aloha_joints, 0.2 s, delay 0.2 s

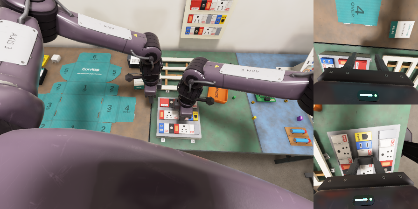R joints 80 11 -110 88 -68 -9 62, 420 -7 70, 0 0 -100, -97 -26 0, 44. L joints 91 32 -120 96 -61 -2 78, 462 153 90, 0 0 -100, 97 25 0, 56. Torso joints 839. Base. Camera 118 20 710, 44 14 -89, 30 -95 0
[1.594, 0.557, -2.097, 1.680, -1.057, -0.041, 1.365, 0.51, 1.404, 0.199, -1.917, 1.540, -1.188, -0.155, 1.082, 0.40, 0.839, 0.000, 0.000, 0.000]

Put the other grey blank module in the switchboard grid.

[1.594, 0.555, -2.097, 1.675, -1.057, -0.038, 1.362, 0.51, 1.371, 0.185, -1.936, 1.494, -1.156, -0.169, 1.053, 0.31, 0.839, 0.000, 0.000, 0.000]
